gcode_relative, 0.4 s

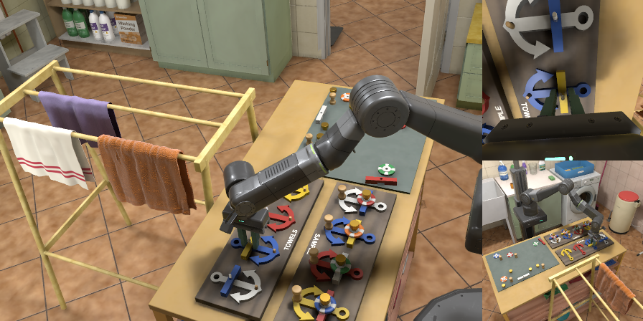R 686 308 41, 0 0 -100, 100 1 0, 23. Base. Camera 199 1127 1109, 39 -67 -64, -90 -41 -12

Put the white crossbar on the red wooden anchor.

G91 G1 X-0.3 Y-3.2 Z29.7
